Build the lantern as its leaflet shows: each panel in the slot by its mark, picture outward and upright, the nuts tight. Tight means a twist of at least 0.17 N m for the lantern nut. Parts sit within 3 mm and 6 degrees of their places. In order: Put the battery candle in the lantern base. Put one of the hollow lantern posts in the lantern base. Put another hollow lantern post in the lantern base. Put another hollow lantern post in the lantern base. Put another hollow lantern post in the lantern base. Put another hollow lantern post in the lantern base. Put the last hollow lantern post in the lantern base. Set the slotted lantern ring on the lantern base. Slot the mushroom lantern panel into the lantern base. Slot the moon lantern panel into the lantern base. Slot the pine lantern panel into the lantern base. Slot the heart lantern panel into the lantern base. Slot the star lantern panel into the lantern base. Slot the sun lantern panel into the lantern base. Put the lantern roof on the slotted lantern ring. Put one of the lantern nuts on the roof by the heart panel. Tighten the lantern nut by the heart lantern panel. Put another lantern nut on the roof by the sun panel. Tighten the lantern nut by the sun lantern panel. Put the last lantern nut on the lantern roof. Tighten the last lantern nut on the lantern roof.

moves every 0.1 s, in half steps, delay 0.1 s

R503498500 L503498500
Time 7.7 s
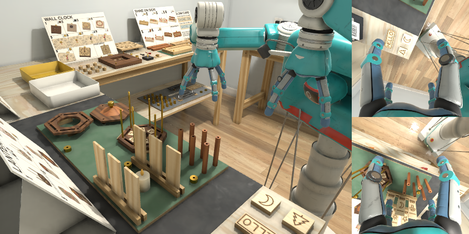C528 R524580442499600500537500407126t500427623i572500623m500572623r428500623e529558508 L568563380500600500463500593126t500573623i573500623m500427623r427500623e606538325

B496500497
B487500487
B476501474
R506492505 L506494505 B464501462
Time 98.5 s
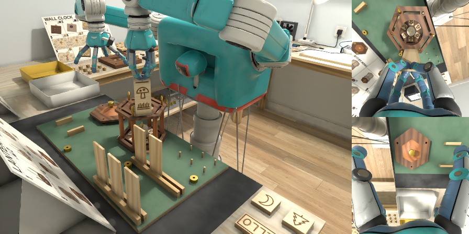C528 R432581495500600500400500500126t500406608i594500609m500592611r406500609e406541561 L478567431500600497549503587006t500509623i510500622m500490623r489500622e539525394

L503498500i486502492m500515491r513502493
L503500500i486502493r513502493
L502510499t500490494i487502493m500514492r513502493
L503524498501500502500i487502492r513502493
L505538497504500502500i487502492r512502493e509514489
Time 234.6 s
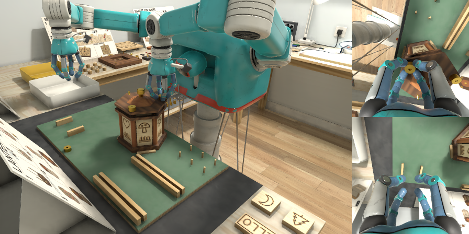C528 R412581467500600500512500401030t500478623i521500623m500522623r479500623e407545537 L492589448500600500521500402018t500516624i517500624m500484624r484500623e540519396

L501498502500578500500m500500499r505500500
L501498502500602500500r505500500
L501496502500612500500t500498499i498500499m500503499r502500499
L501496502500614500500t500494497i492500497m500508497r507500496
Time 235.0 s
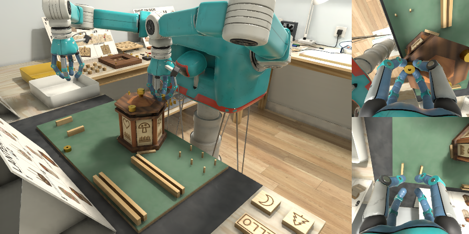C528 R412581467500600500512500401030t500478623i521500623m500522623r479500623e407545537 L492589448500600500454500411019t500516623i519500623m500483623r486500624e539524394

L503498500500614500500t500493497i491500496m500510496r508500495
L503498500500614500500t500496498i493500497m500508497r507500496
L503498500500614500500t500497499i494500498m500507497r505500497e498518494
L503496500501616502500r506500497
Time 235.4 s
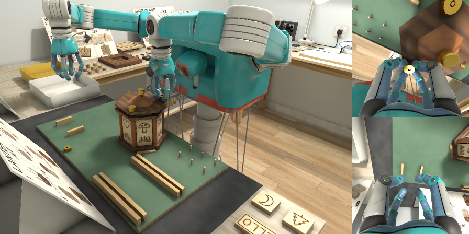C528 R412581467500600500512500401030t500478623i521500623m500522623r479500623e407545537 L492590448500600500403500476017t500514622i517500623m500484623r486500623e538529392

L500496500501616502500r505500497
L500498500500614500500i493500497m500508496r506500497
L500498500498614501500i494500498m500507497r505500498
L500496500500614500500i493500497m500508496r506500497
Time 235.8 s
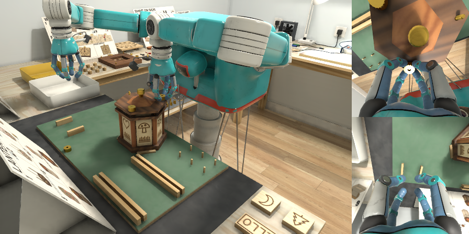C528 R412581467500600500512500401030t500478623i521500623m500522623r479500623e407545537 L492590448500600500418500557017t500514623i517500623m500483623r486500623e537534391

L500496500500612500500t500496498i492500497m500509496r507500497
L498498501501612502500m500510496e498516497
L498498501501614502500i492499497
L497496502500614500500i493499497r508499497
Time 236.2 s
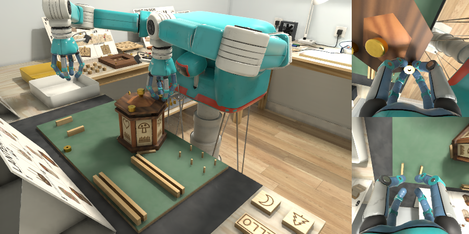C528 R412580467500600500512500401030t500478623i521500623m500522623r479500623e407545538 L492589448500600500488500599017t500514623i517500623m500484623r486500623e537538390

L497498502500614500500i493499497r508499497
L497498502500614500500
L496498501501614502500
L497498502500614500500
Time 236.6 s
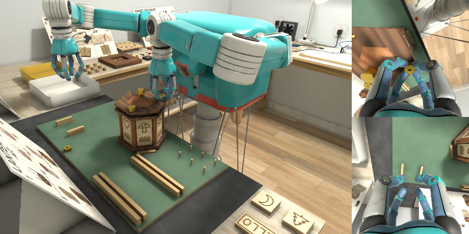C528 R412581467500600500512500401030t500478623i521500623m500522623r479500623e407545538 L492590448500600500566500575017t500515623i517500623m500484623r486500623e536543390

L497498502500616500500t500495498i493499497m499509496r507499497
L497498502500614500500
L498498504501614502500e497510500
L500498503502614499500i493499497m499508496r508499496
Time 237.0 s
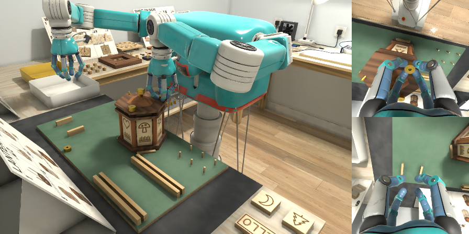C528 R412581467500600500512500401030t500478623i521500623m500522623r479500623e407545537 L492590448500600500600500499017t500515623i517500623m500485623r486500623e535546390

L500496503502614499500i493499497m499508496r507499496
L500498503500608500500i493499497m499508496r507499497
L501498504501568502500m499508496
L501498504500526500500m499508496
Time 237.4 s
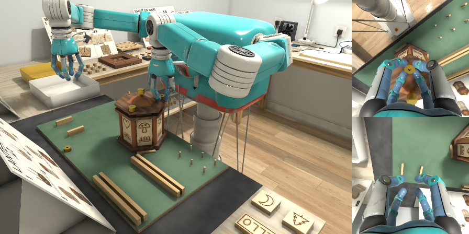C528 R412580467500600500512500401030t500478623i521500623m500522623r479500623e407545537 L492590448500600500576500435017t500515623i517500623m500485623r486500623e534549390

Lm499508497r506500497
Lm498508496r507500497
L501498502500498500500t500496498i494500497m499506497r505500498
L502498503500494500500t500499499i498500499m500502499r502500499
L502498503500486500500t500501500i501500500m500499500r499500500
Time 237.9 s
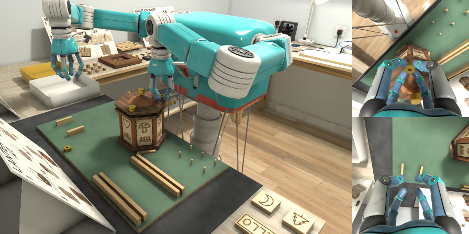C528 R412581467500600500512500401030t500478623i521500623m500522623r479500623e407545537 L492590448500600500575500433017t500515623i517500623m500485623r486500623e534549390

L502498503500468500500t500502500i502500500m500498500r498500500
L502496503500448500500t500503500i504500500m500497500r497500500
L502496503498422501500i502500500
L501498502498398501500i500500501
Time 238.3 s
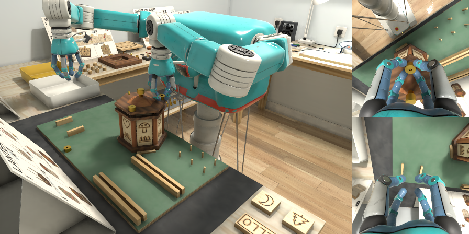C528 R412581467500600500512500401030t500478623i521500623m500522623r479500623e407545537 L492589448500600500591500458023t500518623i520500623m500482623r483500623e534547390

L500498500500388500500t500501500i499500500r497500500
L500498500500386500500r498500500e508478497
L503496500500386500500
L503496500500384500500i501500500m500499500r499500500
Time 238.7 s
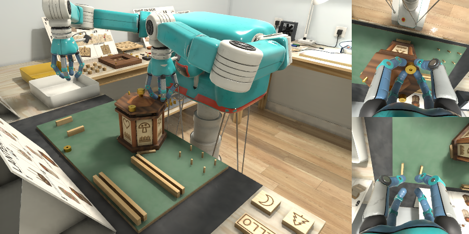C528 R412580467500600500512500401030t500478623i521500623m500522623r479500623e407545538 L492590448500600500592500538025t500520623i519500623m500481623r481500623e535543390

L501498502500384500500
L501498502498386501500
L501496502498386501500
L501496502500386500500
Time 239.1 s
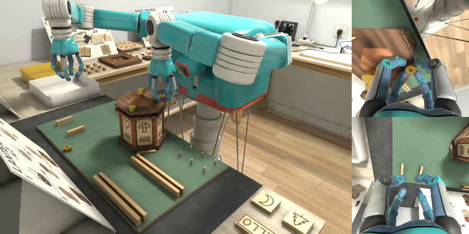C528 R412581467500600500512500401030t500478623i521500623m500522623r479500623e407545537 L492590448500600500532500595026t500520623i520500623m500480623r480500623e536540390

L501496502500386500500
L501498502500386500500e505474504
L503496500500388500500
L503496500498388501500
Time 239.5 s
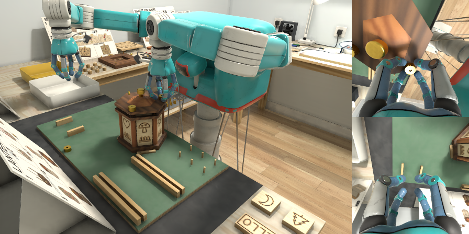C528 R412581467500600500512500401030t500478623i521500623m500522623r479500623e407545537 L492590448500600501450500586026t500520623i520500623m500480623r480500623e537535391

L501496502498386501500
L501498502500386500500
L501498502500386500500
L501496502500386500500
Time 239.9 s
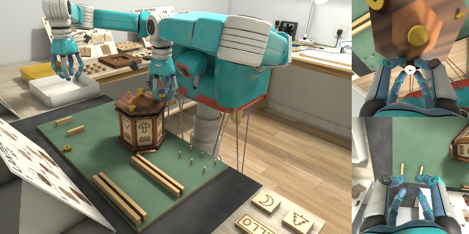C528 R412581467500600500512500401030t500478623i521500623m500522623r479500623e407545537 L492590448500600500402500520026t500520623i520500623m500480623r480500623e538531392

L501496502500386500500
L500496500500386500500
L501498502500386500500e504470509
L501498502500386500500
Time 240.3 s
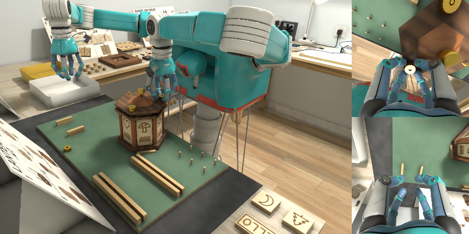C528 R412581467500600500512500401030t500478623i521500623m500522623r479500623e407545537 L492590448500600500420500440026t500520623i520500623m500480623r480500623e539526393

L501496502500386500500
L503496500500384500500
L500496500500386500500
L501496502499394498500
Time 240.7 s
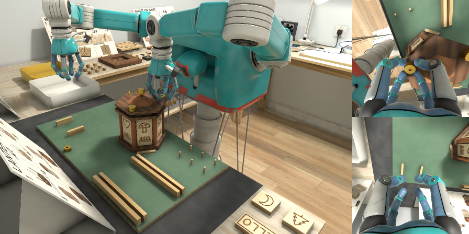C528 R412581467500600500512500401030t500478623i521500623m500522623r479500623e407545537 L492590448500600500493500400026t500520623i520500623m500480623r480500623e539521395

L501496502499432498500
hold
L501498502500496500500
hold
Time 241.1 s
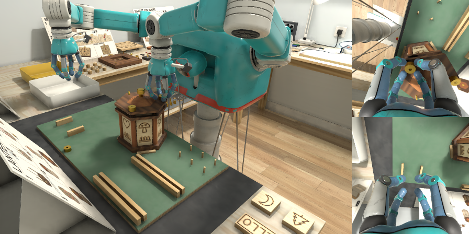C528 R412581467500600500512500401030t500478623i521500623m500522623r479500623e407545537 L492590448500600500533500406026t500520623i520500623m500480623r480500623e539519396

L503496500
Lt500496500i496500500m500503500r504500500
L501496502501506502500t500495500m500504500r505500500
L501496502501514502500t500495500i496500500m500504500r505500500
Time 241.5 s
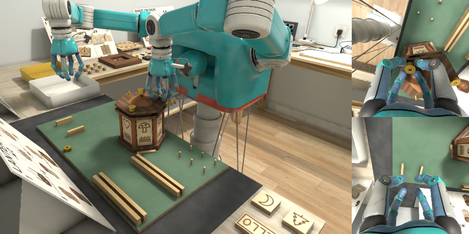C528 R412581467500600500512500401030t500478623i521500623m500522623r479500623e407545537 L492590448500600500533500406023t500518623i519500623m500481623r481500623e540519396

L501496502500532500500t500495500i495500500m500504500r505500500
L501496502500552500500t500501500i495500500m500504500r505500500
L501498502500578500500t500498499i498500499m500501499r503500499
L501498502498602501500t500494497i494500496m500506497r507500496
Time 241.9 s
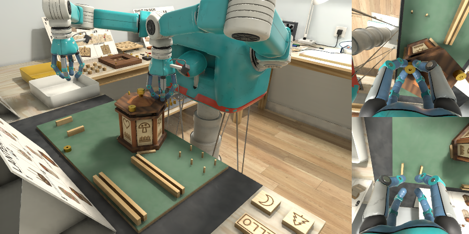C528 R412581467500600500512500401030t500478623i521500623m500522623r479500623e407545537 L492589448500600501503501400018t500516624i516500624m500484624r485500624e539522395

L501498502498612501500t500492496i492500495m500508496r509500495
L501498502500614500500t500493497
L501496502500614500500e498516494
L501496502500614500500
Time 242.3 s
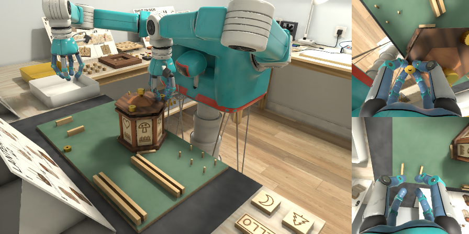C528 R412581467500600500512500401030t500478623i521500623m500522623r479500623e407545537 L492590448500600500429500430016t500514623i516500623m500485623r486500623e538527393

L503496500500616500500
L501496502500616500500
L501498502500616500500
L501496502500614500500
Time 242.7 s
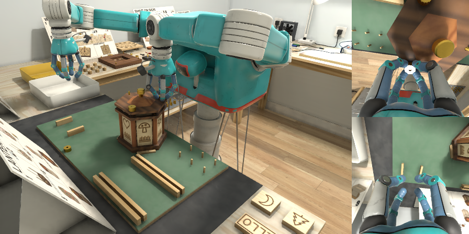C528 R412581467500600500512500401030t500478623i521500623m500522623r479500623e407545538 L492590448500600500400500508016t500514623i516500623m500485623r486500623e537532392

L501496502500614500500
L500496500501616502500
L500496500501614502500e499518496
L500496500500612500500
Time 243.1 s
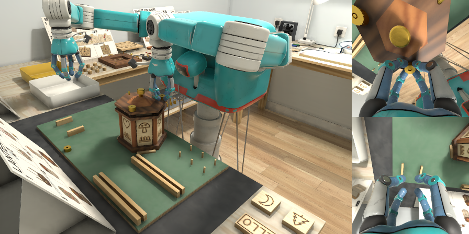C528 R412581467500600500512500401030t500478623i521500623m500522623r479500623e407545538 L492590448500600501440499580016t500514623i515500622m500485623r486500623e537537391

L501498502500612500500
L501498502500614500500
L501496502500614500500
L500496503500614500500e496512501
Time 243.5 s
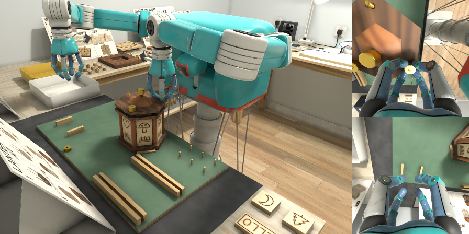C528 R412581467500600500512500401030t500478623i521500623m500522623r479500623e407545538 L492590448500600500520500598016t500514623i515500622m500485623r486500623e536541390

Re501492502 L500498503501614502500
L500496503500616500500
L500496503500616500500
L500498503500614500500
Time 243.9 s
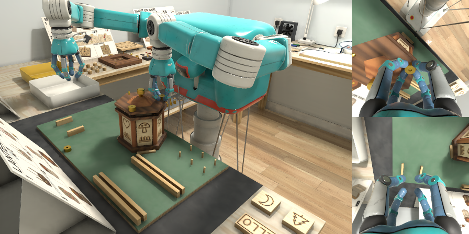C528 R412581467500600500512500401030t500478623i521500623m500522623r479500623e407544538 L492590448500600500587500549016t500514623i515500622m500485623r485500623e535545390

L501498502500614500500e496510498
L501496502500616500500
L501498502500616500500
L501498502500606500500
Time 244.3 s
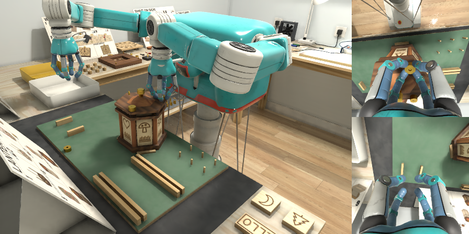C528 R412581467500600500512500401030t500478623i521500623m500522623r479500623e407543538 L492590448500600500594500467016t500514623i515500622m500485623r486500623e534548390

L501496502500566500500
L501496502500524500500
hold
hold
